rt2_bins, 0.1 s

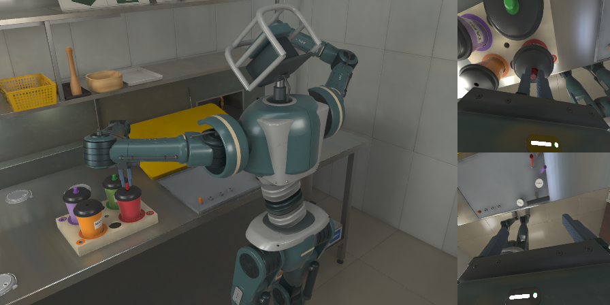R 401 -338 435, 0 0 -100, 0 -100 0, 110. L 433 350 179, 0 0 -100, -49 -87 0, 13. Base. Camera -814 840 902, 72 -55 -43, -61 -79 -2

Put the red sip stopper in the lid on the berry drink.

0 128 128 128 128 128 128 0 128 128 124 128 128 128 235 128 128 128
